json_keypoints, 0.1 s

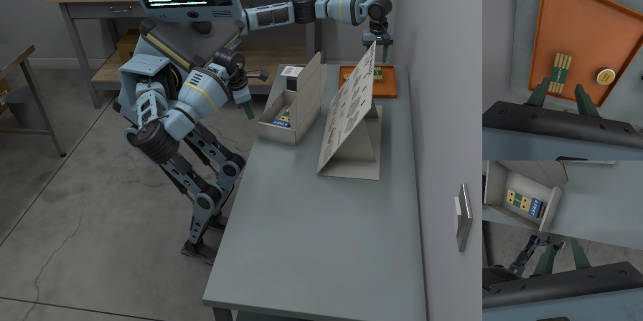R 410 -206 982, 9 26 -96, 57 -80 -17, 33. L 659 416 880, 0 -1 -100, -94 -34 0, 50. Base. Camera 1046 -1347 1832, -40 67 -62, 89 44 -10
{"right": {"points": [399.6, -237.6, 1097.7, 395.1, -184.5, 986.9, 425.3, -227.2, 978.0]}, "left": {"points": [658.7, 416.7, 1000.3, 625.8, 404.1, 880.4, 691.5, 427.5, 880.2]}, "base": [0.0, 0.0, 0.000]}

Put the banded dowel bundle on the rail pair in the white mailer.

{"right": {"points": [399.6, -237.6, 1097.7, 395.1, -184.5, 986.9, 425.3, -227.2, 977.9]}, "left": {"points": [661.2, 418.7, 986.3, 628.1, 406.3, 866.4, 694.1, 429.2, 866.2]}, "base": [-0.1, -0.1, 0.000]}
